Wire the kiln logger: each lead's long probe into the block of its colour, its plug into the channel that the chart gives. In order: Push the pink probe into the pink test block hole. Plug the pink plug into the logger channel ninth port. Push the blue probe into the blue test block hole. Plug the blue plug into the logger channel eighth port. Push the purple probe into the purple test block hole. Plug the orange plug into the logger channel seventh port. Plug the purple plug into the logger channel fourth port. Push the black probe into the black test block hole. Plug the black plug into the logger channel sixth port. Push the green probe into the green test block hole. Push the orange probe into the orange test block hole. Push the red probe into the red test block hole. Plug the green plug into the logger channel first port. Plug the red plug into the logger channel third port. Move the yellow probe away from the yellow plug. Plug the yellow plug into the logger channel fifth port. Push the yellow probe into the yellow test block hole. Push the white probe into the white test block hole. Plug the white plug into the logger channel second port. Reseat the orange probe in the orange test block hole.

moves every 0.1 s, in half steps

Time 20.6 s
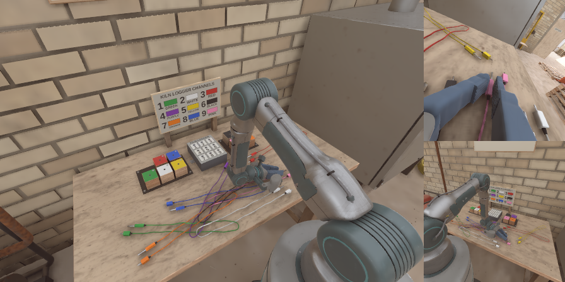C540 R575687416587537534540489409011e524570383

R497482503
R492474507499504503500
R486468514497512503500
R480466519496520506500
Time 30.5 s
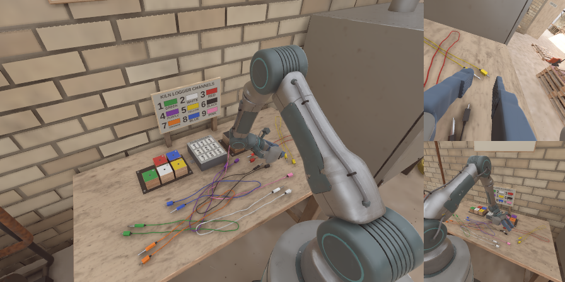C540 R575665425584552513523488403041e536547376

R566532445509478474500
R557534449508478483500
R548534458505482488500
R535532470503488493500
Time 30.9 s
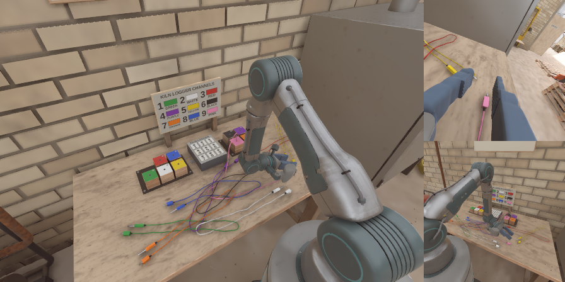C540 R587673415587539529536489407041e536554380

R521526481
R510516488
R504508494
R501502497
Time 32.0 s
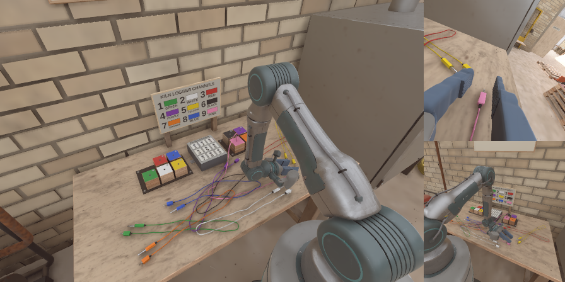C540 R589679413587538532538489408041e536560383

R487532495502498499500
R492532497
R498528496
R501518497500500500500
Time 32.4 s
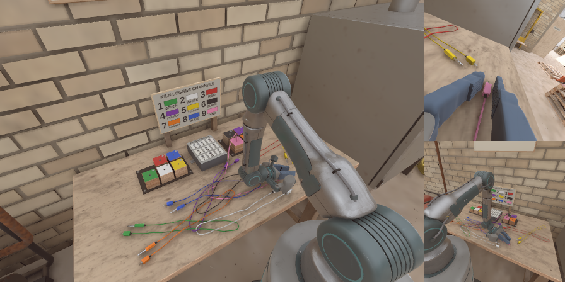C540 R588685412587537533539490408021e533566385

R501512497500500500495
R499506498
R499506498
hold
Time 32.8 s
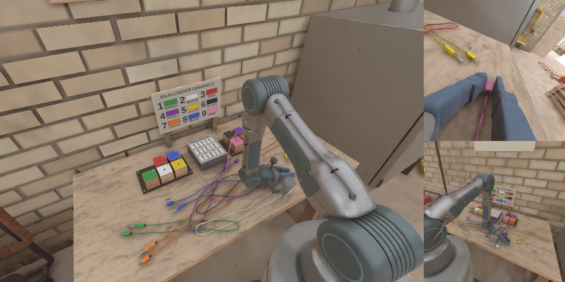C540 R588687412587537533539490408016e533569386

hold
R499502498498500501484
hold
hold
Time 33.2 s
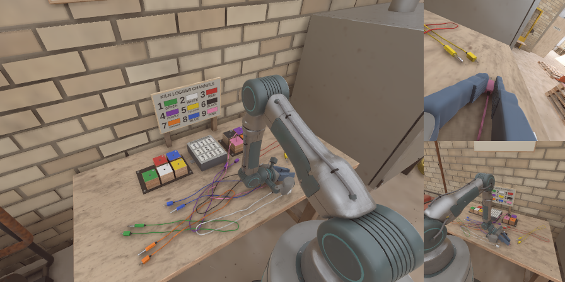C540 R588688413587537533539490408013e533569386

hold
hold
hold
R500496496
R498492496
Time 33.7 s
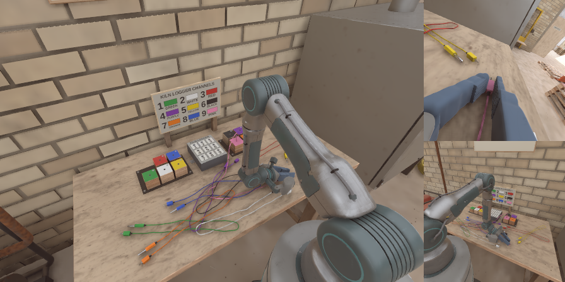C540 R587687413587537533539489408012e533569386

R491482500
R482476504499502498500
R473470508495506498500
R463468511490510498500
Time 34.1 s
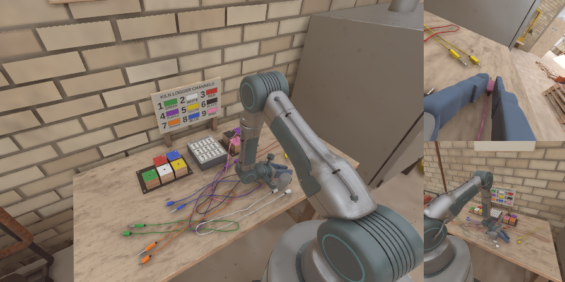C540 R584684414588537530537487408012e531565384

R454466515488514502500
R446464516487518504500
R437464520484520510500
R432466523481522516500
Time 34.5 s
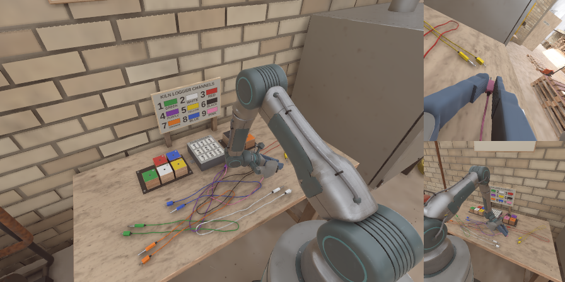C540 R572676418589544513525478406012e528559380

R427468524479520522500
R426470523480520529500
R426474522478518536500
R425474524477516541500
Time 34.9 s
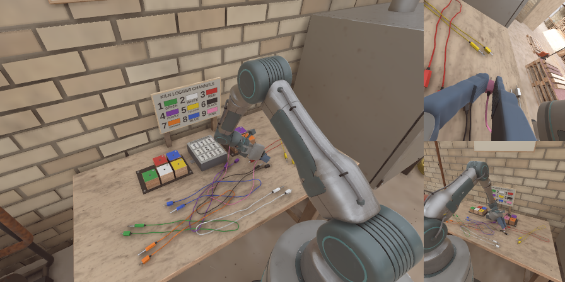C540 R558671423580560496519469407012e529553377

R424476524476512544500
R423476526477508547500
R423478528479504551500
R422478527482502555500
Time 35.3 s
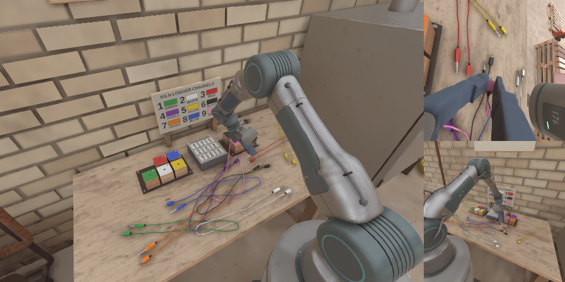C540 R540666429552582479527460412012e533550377

R421478528482498557500
R420478529485494558500
R419480531487490560500
R420480530489490561500
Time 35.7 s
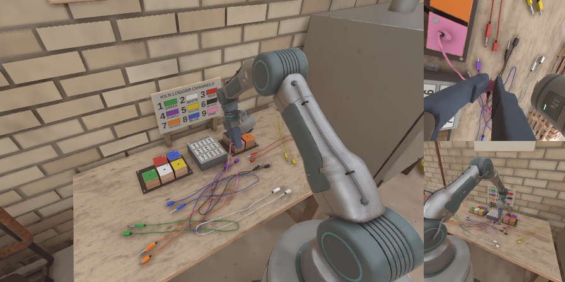C540 R523662436517594471547466418012e537549378

R423484529493488559500
R430486528496488556500
R439490524500488550500
R451496520502490542500
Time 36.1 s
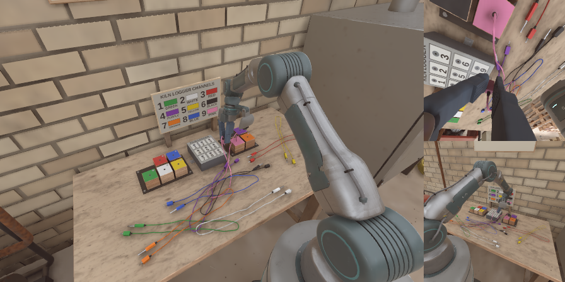C540 R508659442485594469564485424012e542552381

R462502518502492530500
R469506515501496517500
R479508511501498508500
R492504503
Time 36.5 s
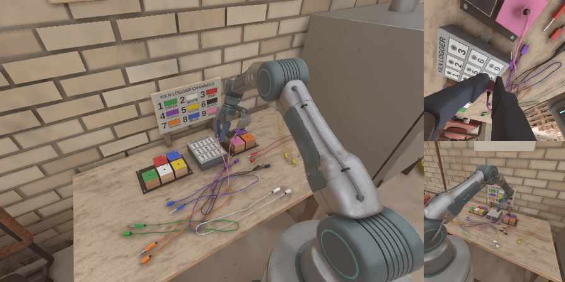C540 R503661446475592469567494426012e542556384

R500502497
hold
hold
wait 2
R500508497503500500500
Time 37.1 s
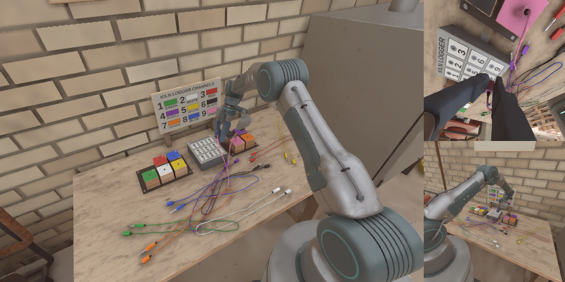C540 R503661446475592469567494426012e542557384

R500520500504500501500
R500528500504500501500
R500528500
R500526497
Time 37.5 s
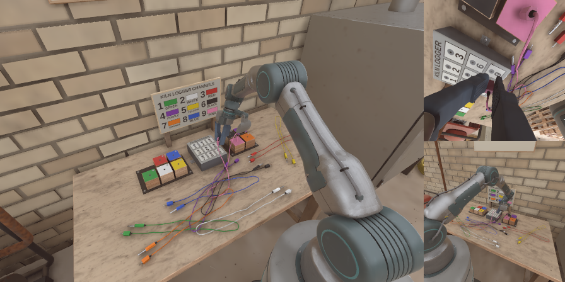C540 R503666446474592471567496426012e542559385

R498522496
R498518496
R500514497
R500512497
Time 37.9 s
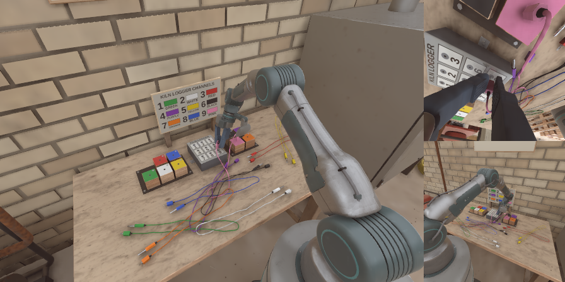C540 R503671446474592471567496426012e542561386

R500510497
R501508496
hold
hold
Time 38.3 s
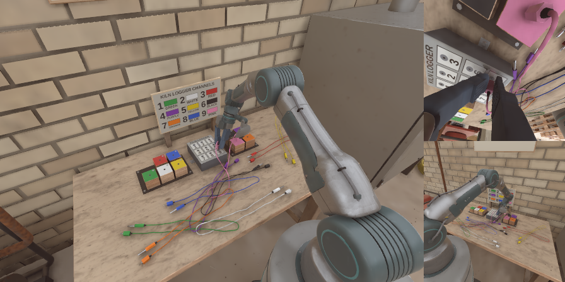C540 R502672446474592471567496426012e542562386

R504508496507500490500
R506514497513500482500
R505520494512500484500
R507522493507498490500
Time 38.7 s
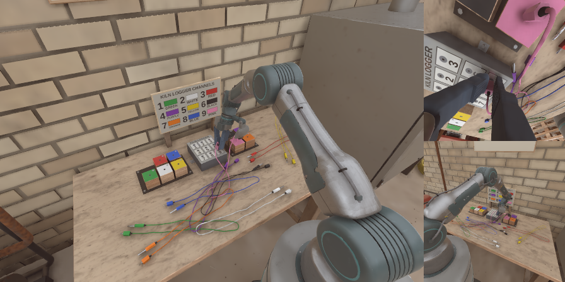C540 R503673446480595478567496426012e539559384

R507528493
R507532490
hold
R505524488
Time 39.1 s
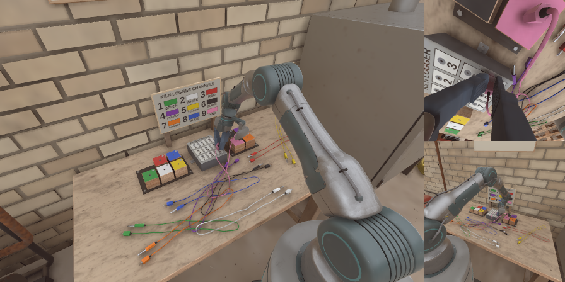C540 R503675447481596479567497426012e539560385

hold
hold
R502512491
R503504494497500494510
R501500496498500496506
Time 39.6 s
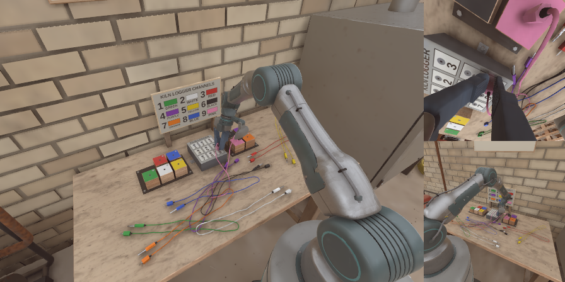C540 R503675447482596478567496426012e539560385

hold
hold
hold
R501492496
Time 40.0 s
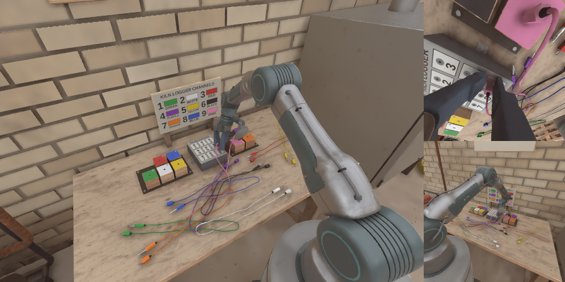C540 R503675446483596478567495426019e539560385

R504484496
R507466498
R510448498
R502424491499506501500
